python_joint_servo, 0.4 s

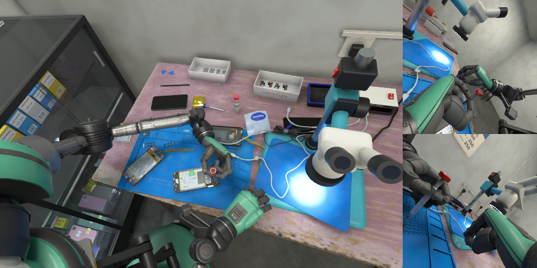R joints 24 21 -61 106 -42 -53 67, 494 46 50, 61 10 -79, 76 24 61, 0, tips 13 40 123, 21 48 125, 4 50 125, -12 51 122, -28 53 109. L joints 30 41 -35 71 132 -82 -18, 412 143 81, -67 -73 -15, -74 68 2, 0, tips 19 -38 106, 19 -54 107, 7 -45 63, -10 -43 56, -22 -41 51. Torso joints 246. Camera 362 -77 694, 13 52 -84, 88 -45 -15
right.servo_j([0.413, 0.359, -1.068, 1.846, -0.729, -0.926, 1.166])
right.gripper.move(0.000)
right.move_thumb(0.013, 0.040, 0.123)
right.move_index(0.021, 0.048, 0.125)
right.move_middle(0.004, 0.050, 0.125)
right.move_ring(-0.012, 0.051, 0.122)
right.move_little(-0.028, 0.053, 0.109)
left.servo_j([0.518, 0.715, -0.608, 1.247, 2.302, -1.427, -0.313])
left.gripper.move(0.000)
left.move_thumb(0.019, -0.038, 0.106)
left.move_index(0.019, -0.054, 0.107)
left.move_middle(0.007, -0.045, 0.063)
left.move_ring(-0.010, -0.043, 0.056)
left.move_little(-0.022, -0.041, 0.051)
torso.move(0.246)

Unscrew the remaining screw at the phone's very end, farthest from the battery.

right.servo_j([0.414, 0.358, -1.068, 1.845, -0.728, -0.926, 1.165])
right.move_thumb(0.015, 0.042, 0.123)
right.move_index(0.022, 0.051, 0.125)
left.servo_j([0.303, 0.797, -0.491, 1.455, 2.356, -1.150, -0.293])
left.move_thumb(0.020, -0.053, 0.097)
left.move_index(0.022, -0.039, 0.096)
left.move_ring(-0.011, -0.043, 0.056)
left.move_little(-0.021, -0.041, 0.052)
